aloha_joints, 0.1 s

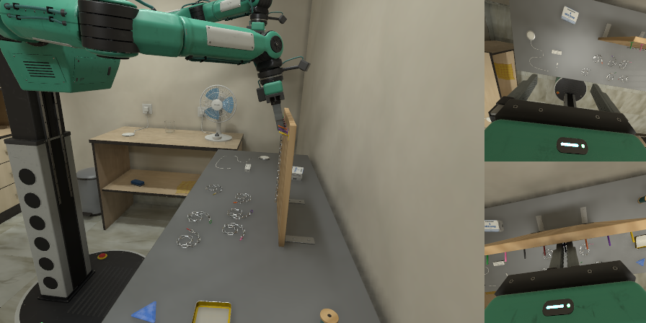R joints 83 26 -85 70 -108 78 -135, 779 -169 303, 27 0 -96, 0 -100 1, 8. L joints 112 33 -103 78 -73 93 -137, 683 216 493, 0 0 -100, 0 -100 0, 110. Torso joints 796. Camera 743 -944 447, -8 94 -32, 99 10 4
[1.947, 0.580, -1.797, 1.357, -1.266, 1.621, -2.391, 1.00, 1.449, 0.458, -1.489, 1.220, -1.877, 1.366, -2.363, 0.07, 0.796]

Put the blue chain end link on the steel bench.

[1.947, 0.580, -1.797, 1.357, -1.266, 1.621, -2.391, 1.00, 1.451, 0.461, -1.486, 1.225, -1.872, 1.370, -2.363, 0.00, 0.796]
